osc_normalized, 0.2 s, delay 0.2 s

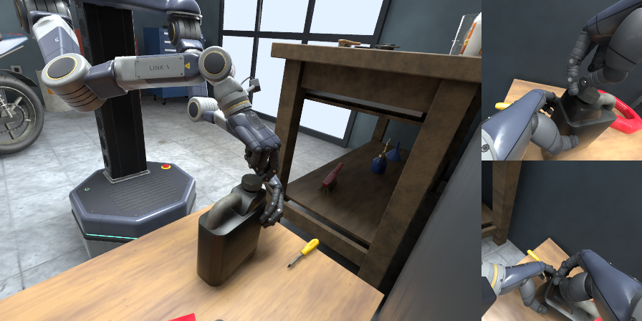R 676 26 203, 0 2 -100, 99 17 0, 0, tips 14 53 117, 24 44 120, 10 58 124, -10 43 56, -22 41 51. L 678 10 113, 8 -87 -49, -100 -8 -2, 63, tips 23 -10 125, 22 -88 125, 5 -88 125, -12 -87 122, -27 -83 109. Camera 966 -333 453, -63 65 -43, 69 72 8

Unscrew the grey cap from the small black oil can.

[0.000, 0.000, 0.000, 0.000, 0.000, 0.000, -0.19, -0.008, -0.181, 0.023, 0.007, 0.149, 0.015, -0.005, 0.152, 0.018, 0.001, -0.005, 0.023, 0.003, -0.005, 0.033, 0.000, -0.003, 0.000, 0.000, 0.000, 0.000, -0.01, 0.000, 0.006, 0.006, 0.000, 0.000, 0.000, 0.000, -0.006, 0.000, 0.000, 0.000, 0.000, 0.000, 0.000, 0.000]
